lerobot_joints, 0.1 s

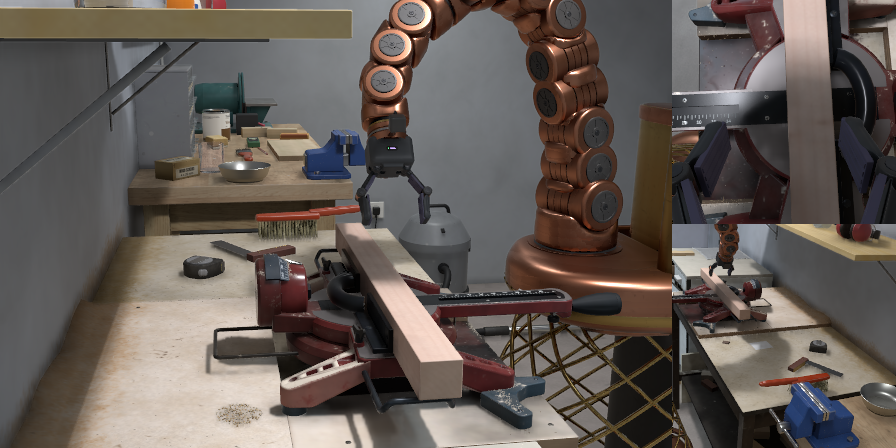R joints -15 5 7 28 29 17 82, 469 250 222, 0 57 -82, 100 0 1, 80. Torso joints 551. Camera 727 1402 500, -14 -96 -24, -99 14 0
{"j1.pos": -15.0, "j2.pos": 5.2, "j3.pos": 6.5, "j4.pos": 27.6, "j5.pos": 28.8, "j6.pos": 16.7, "j7.pos": 82.5, "grip.pos": 83, "t1.pos": 551.0}

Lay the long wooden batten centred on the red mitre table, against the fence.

{"j1.pos": -13.7, "j2.pos": 4.2, "j3.pos": 5.9, "j4.pos": 27.6, "j5.pos": 28.8, "j6.pos": 17.9, "j7.pos": 83.6, "grip.pos": 83, "t1.pos": 550.9}
